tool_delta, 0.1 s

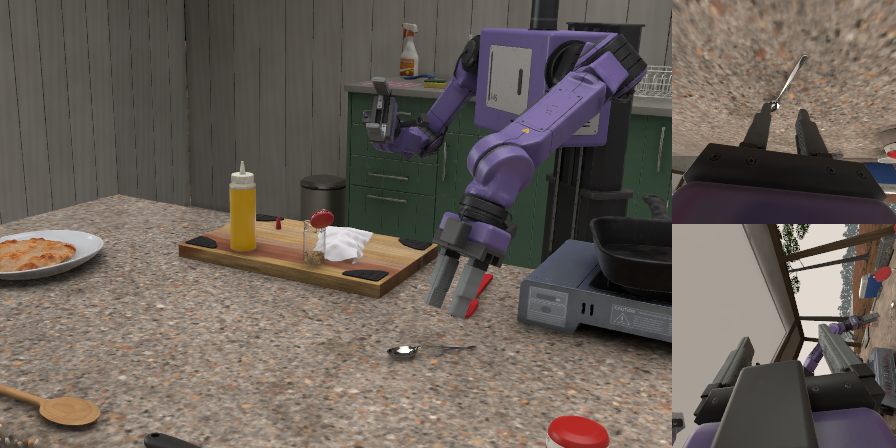R 92 192 1659, -23 -46 -86, -12 89 -45, 94. L 165 394 1007, -35 90 -25, 59 0 -81, 36. Camera 470, 1 27 96, 100 -2 0

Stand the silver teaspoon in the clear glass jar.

R500500500 L512500523500500499500
